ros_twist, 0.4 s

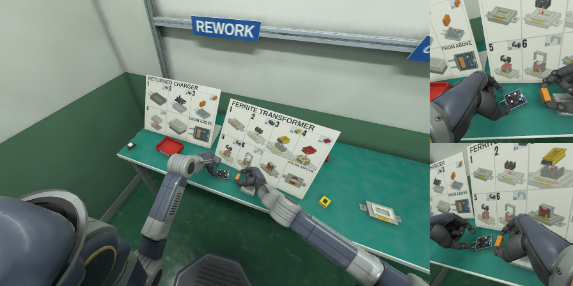R 457 1 55, 17 75 -64, 98 -22 0, 14, tips 15 27 124, 15 67 125, 7 45 63, -10 43 56, -22 42 51. L 477 104 47, 6 -40 -91, -99 -14 0, 20, tips 15 -22 124, 15 -71 126, 7 -44 74, -10 -40 66, -22 -39 59. Base. Head 14 48. Camera 109 19 642, 65 16 -75, 24 -97 0

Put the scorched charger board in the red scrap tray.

right_twist: {linear: {x: 0.000, y: 0.000, z: 0.000}, angular: {x: 0.00, y: 0.00, z: 0.00}}
right_gripper: {position: 0.000}
right_thumb: {thumb_x: 0.000, thumb_y: 0.000, thumb_z: 0.000}
right_index: {index_x: 0.000, index_y: 0.000, index_z: 0.000}
right_middle: {middle_x: 0.000, middle_y: 0.000, middle_z: 0.000}
right_ring: {ring_x: 0.000, ring_y: 0.000, ring_z: 0.000}
right_little: {little_x: 0.000, little_y: 0.000, little_z: 0.000}
left_twist: {linear: {x: 0.000, y: 0.002, z: -0.004}, angular: {x: 0.00, y: 0.00, z: 0.09}}
left_gripper: {position: 0.020}
left_thumb: {thumb_x: 0.000, thumb_y: 0.000, thumb_z: 0.000}
left_index: {index_x: 0.000, index_y: 0.000, index_z: 0.000}
left_middle: {middle_x: 0.000, middle_y: 0.000, middle_z: 0.000}
left_ring: {ring_x: 0.000, ring_y: 0.000, ring_z: 0.000}
left_little: {little_x: 0.000, little_y: 0.000, little_z: 0.000}
cmd_vel: {linear: {x: 0.000, y: 0.000}, angular: {z: 0.000}}
head: {pan: 0.00, tilt: 0.00}
